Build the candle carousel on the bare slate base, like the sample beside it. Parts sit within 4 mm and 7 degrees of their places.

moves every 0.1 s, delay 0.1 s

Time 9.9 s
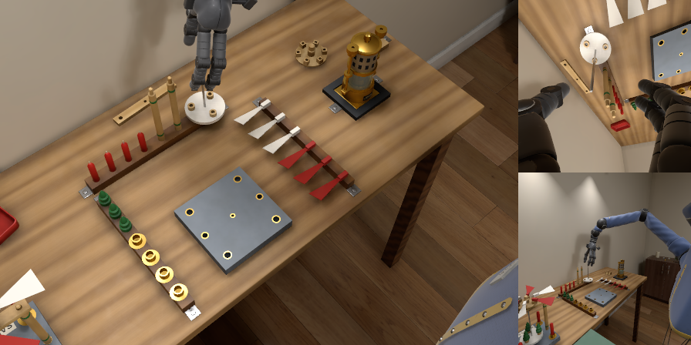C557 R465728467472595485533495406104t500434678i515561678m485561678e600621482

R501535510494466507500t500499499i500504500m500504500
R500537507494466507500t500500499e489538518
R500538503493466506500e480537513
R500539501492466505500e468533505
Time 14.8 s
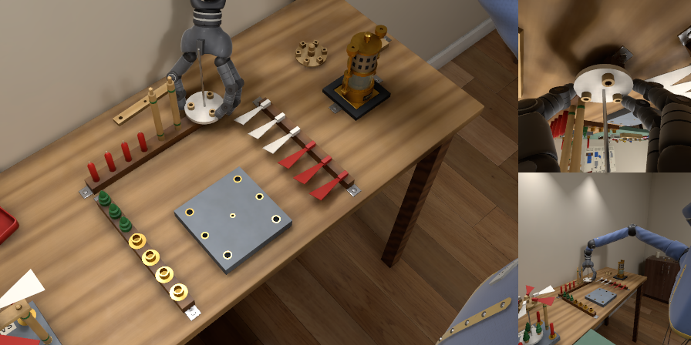C557 R466768471494584446597492477078t500445676i515551678m485539678e581656493

R500490499
R500488499
R500487499
R500486498
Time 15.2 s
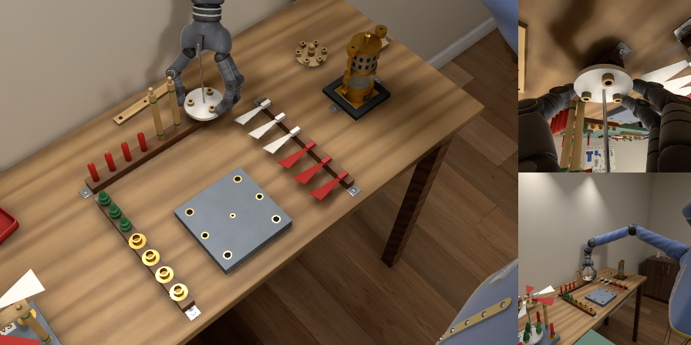C557 R466765472494584446597492477078t500445676i515551678m485539678e582655493

R500490498
hold
hold
R506488495
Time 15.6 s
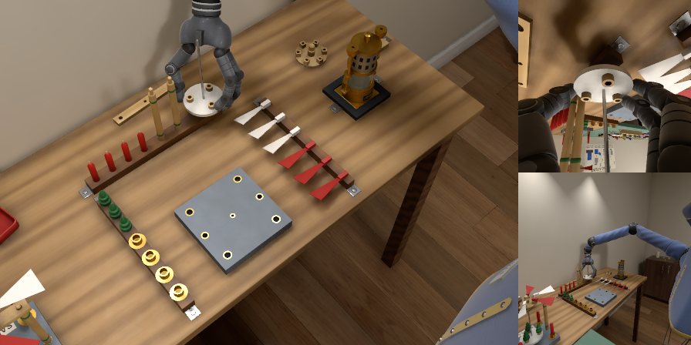C557 R466762471494584446597493477078t500445676i515550678m485539678e582653492

R515477490
R529477482
R542484474
R547488469
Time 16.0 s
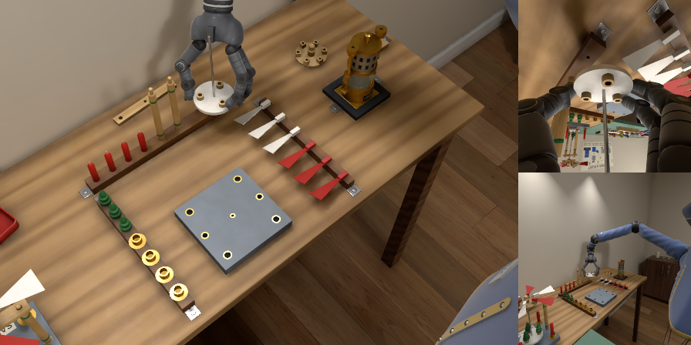C557 R475755466493584447597493477078t500444676i515550678m485539678e590649494

R545488467499499499500e541495511
R541490462e535496508
R536491457
R527494451500499499500
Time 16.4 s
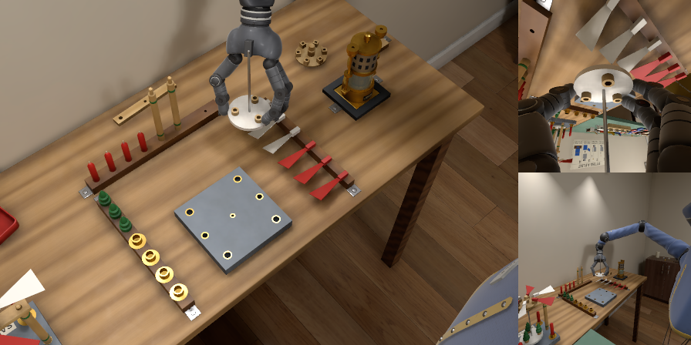C557 R493751452494584447597493477078t500444676i515550678m485539678e609646500

R516496447
R501500445e489505500
R487504446499499499500e473505496
R478507447e463507494
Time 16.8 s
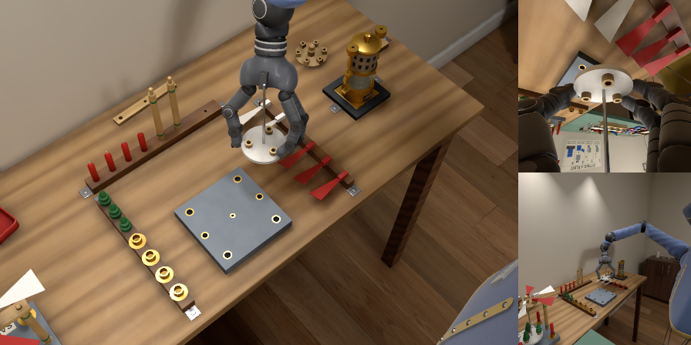C557 R498750430494585447597493478078t500444676i515550678m485539678e613647501

R473508450499499500500e459509492
R473510452e459510491
R475513456
R484520470
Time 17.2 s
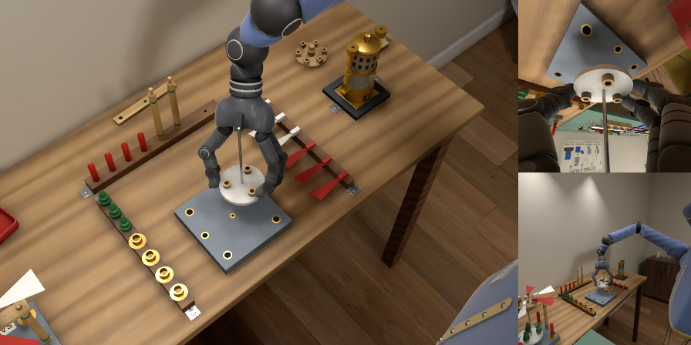C557 R487754409496584446597492479078t500444676i515550678m485539678e596649497

R493525486
R499518496
R500506499
hold
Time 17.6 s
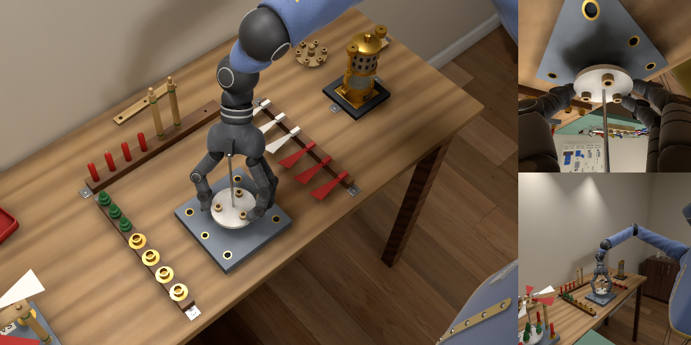C557 R484763404495584446597492479078t500444676i515550678m485539678e587655496

hold
R498499499501500501500
R497499500
R498500500
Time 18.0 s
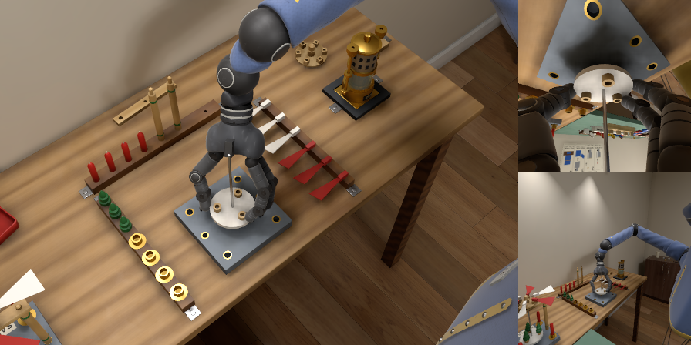C557 R484763404495584446598493479078t500444676i515550678m485539678e587656496

R500500500501500500500
R500501499
R500502498
R500504498
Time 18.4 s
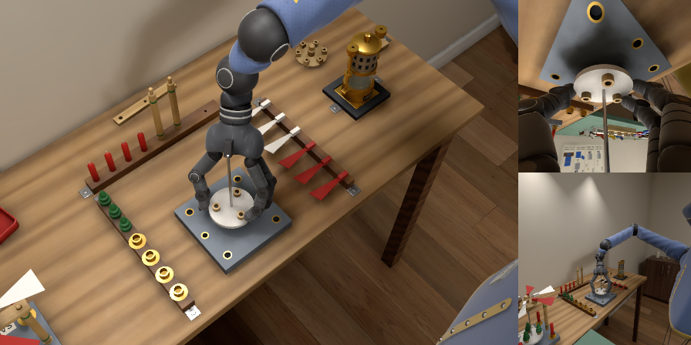C557 R483763404495585447598493479078t500444676i515550678m485539678e586655495

R500505499
R500506499
R500507499
R500504499
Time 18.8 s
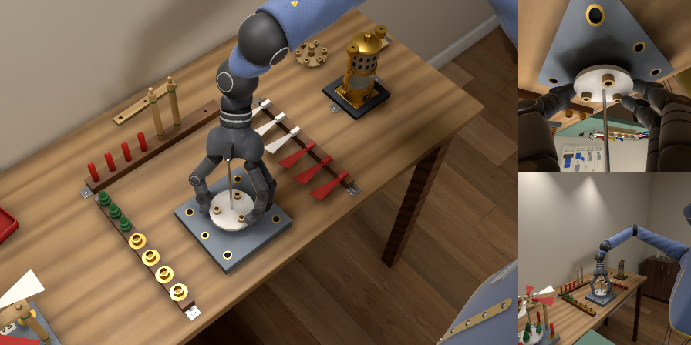C557 R483766404495585447598493479078t500445676i515551678m485539678e586657496

hold
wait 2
Rt500504500i500497500m500496500
Rt500501500i500500501m500499500
Rt500498500i500502500m500502500
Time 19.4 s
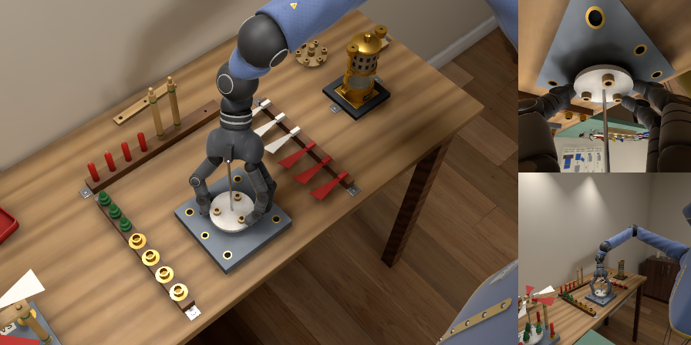C557 R483767404495585447598493479078t500445676i515551678m485539678e585658496

Rt500497500i500503500m500503500
Rt500496500i500504500m500504500
Rt500493500i500507500m500512500
Ri500507500m500519500
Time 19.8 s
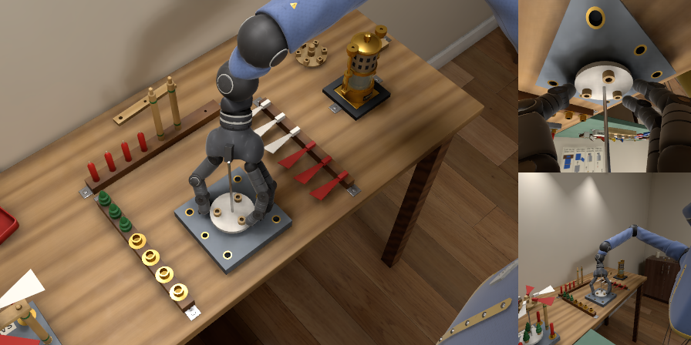C557 R483767404495585447598493479084t500442676i515554678m485542678e585658496

Rt500498500
hold
hold
R500495498
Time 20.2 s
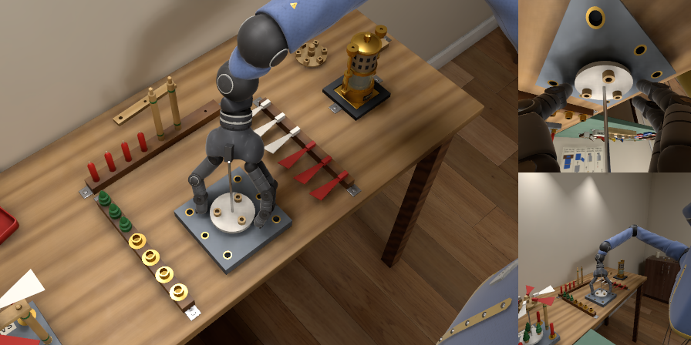C557 R483767404495585447598493479100t500437676i515560678m485559678e585658496

R500488498e502492498
R500483499
R500481499
R501486499
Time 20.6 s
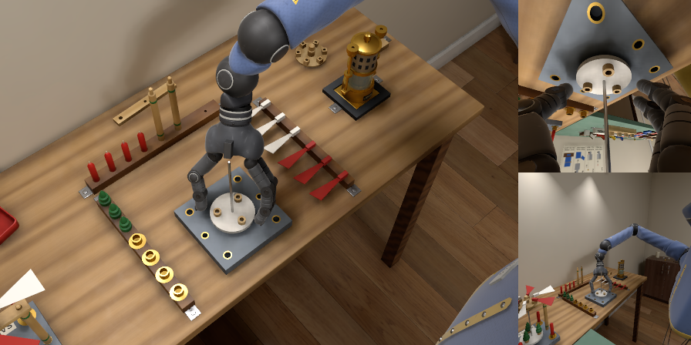C557 R483763404494585447598493479100t500437676i515560678m485560678e586654495

R500493499
hold
hold
hold
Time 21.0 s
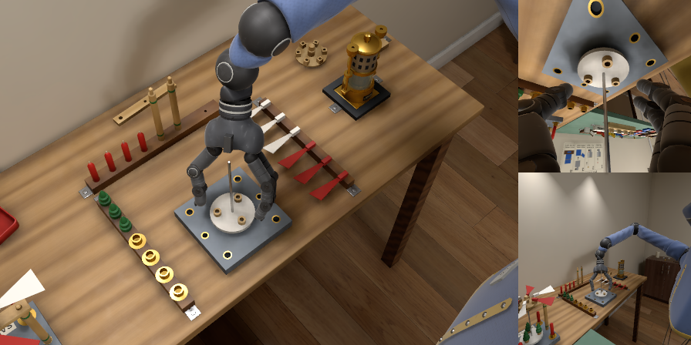C557 R483759404494585447598493479100t500437676i515560678m485560678e587653495

R503491505t500511500i500492500m500492500
R504484515500499500500t500515500i500488500m500488500
R501485529501497500500i500488500m500488500
R494491536504493500500t500507500i500488500m500488500
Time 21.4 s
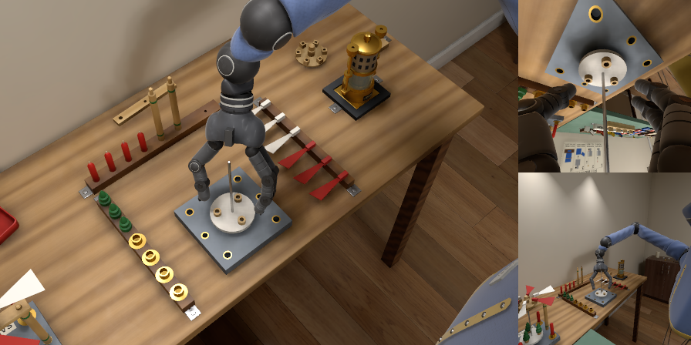C557 R484756408495585447598493479086t500446676i515555678m485555678e590651495

R477494527507487499500t500510500i500488500m500488500e467488480
R460494510510481499500t500511500i500488500m500488500e440493468
R450495497512478500500t500511500i500488500m500488500e426498458
R449495491512478501500t500501500i500499500m500499500e427500453
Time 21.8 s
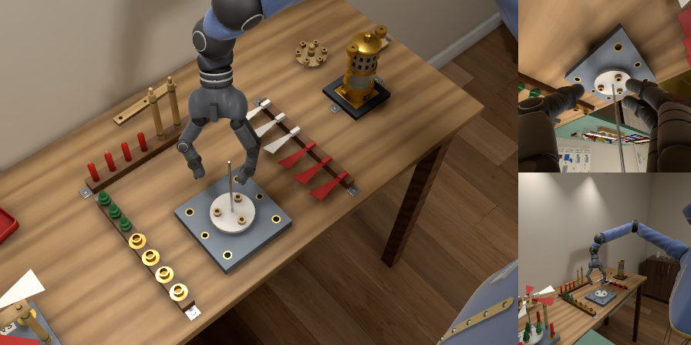C557 R476753419504589454600494497060t500458676i515541678m485541678e579647488

R450494489512478502500t500501500i500498500m500498500e430502449
R450494488512478503500t500505500i500495500m500495500e433504445
R450495488511478504500t500505500i500494500m500495500e440498440
R451495488511478505500t500505500m500495500e448489434
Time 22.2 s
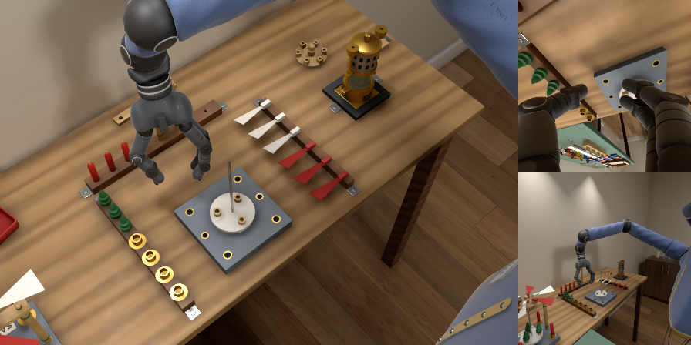C557 R455752417514595471596495528050t500462677i515535678m485535678e550647467

R450494489511478506500
R450495489511477507500t500501500m500499500
R451497490511477508500t500501500
R453501490510477509500
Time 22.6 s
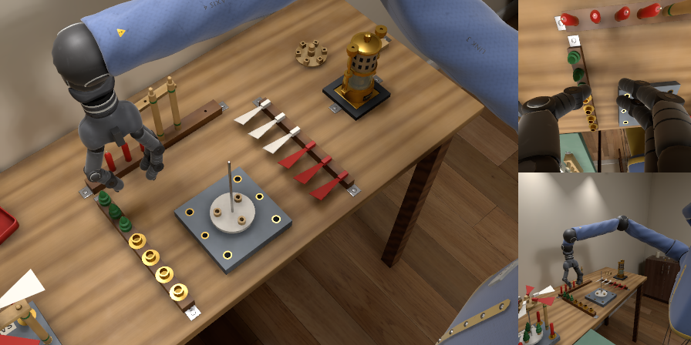C557 R433750413513599489582495557041t500467676i515531678m485531678e531642440

R466509492508480508500
R483519495505486506500
R495518498503492504500
hold
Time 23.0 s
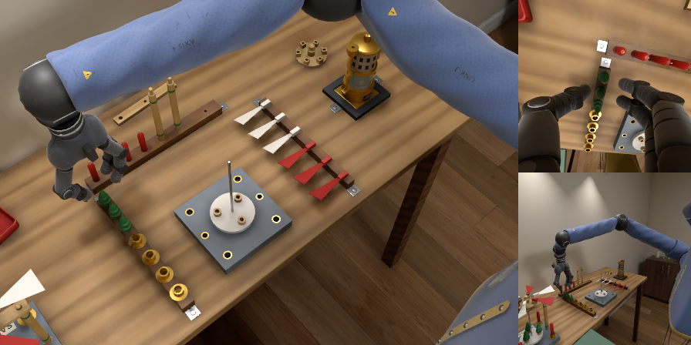C557 R419754410505600502564495577041t500468676i515531678m485531678e524642426

hold
hold
R500507499500500501500t500501500i500498500m500498500
R500516500501500502500t500505500i500495500m500495500
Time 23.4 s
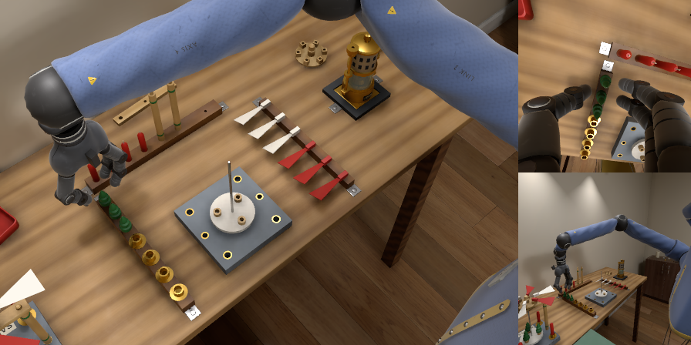C557 R419756410503600503562496578040t500468676i515531678m485531678e524643426

R501520500i500495500m500495500
R501519500t500505500i500495500m500495500
R501514499t500505500i500495500m500495500
R501508499t500505500i500495500m500495500
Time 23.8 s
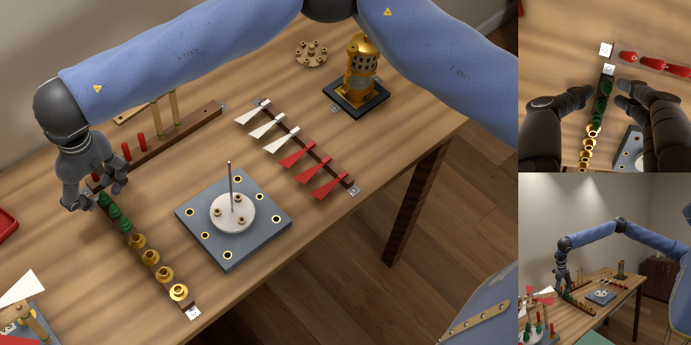C557 R418764410502600504562496578031t500473676i515526678m485526678e523647429

R501503499t500505500i500495500m500495500
Rt500505500i500495500m500495500
Rt500504500i500495500m500495500
Rt500504500i500495500m500495500
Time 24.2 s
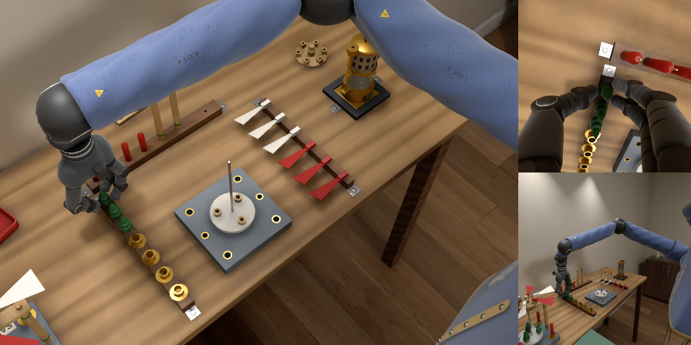C557 R418767411501600504562496578019t500479676i515520678m485520678e523648430

Rt500504500i500494500m500495500
Rt500504500i500494500m500495500
Rt500504500i500494500m500495500
R500498499t500501500i500499500m500499500
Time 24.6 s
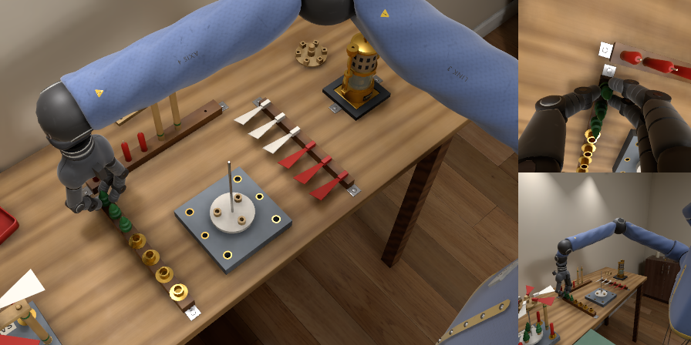C557 R418767411501600504562496578009t500483677i515515679m485515678e523648430

R500493499t500503498i500497498m500498498
R501485499500501500500t500505498i500496498m500497498
R503476499499505500500t500505498i500496498
R508471501499511499500t500505498i500495498m500496499
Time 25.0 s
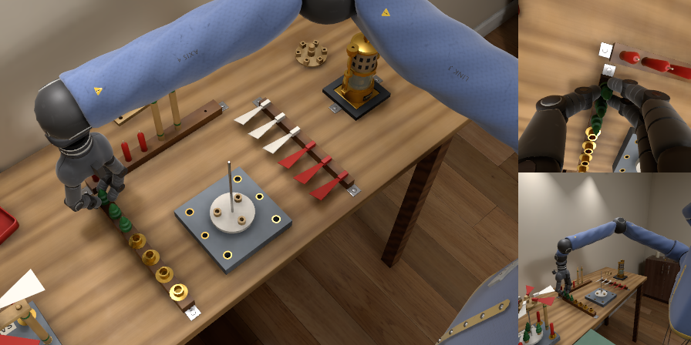C557 R418764411502600504562496578008t500484676i515514678m485514678e523647429

R525476506499520499500
R542485509499528499500
R552491514499531498500e533490545
R555493514498531498500e537487543
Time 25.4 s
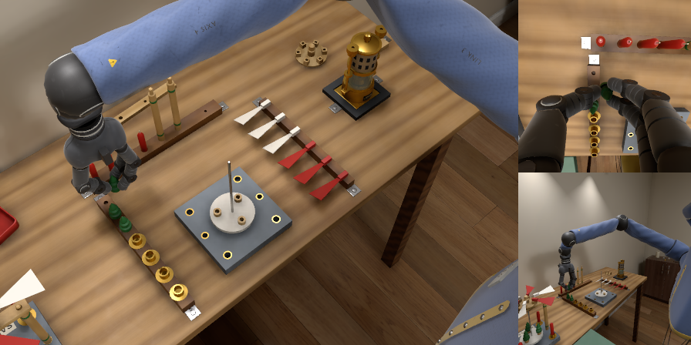C557 R428755413503600502581497558007t500484676i515513678m485513678e531642439

R556493513498531498500e540493547
R556493512498531498500e542500548
R555494513497531498500e544493541
R555494513497531499500e547493538
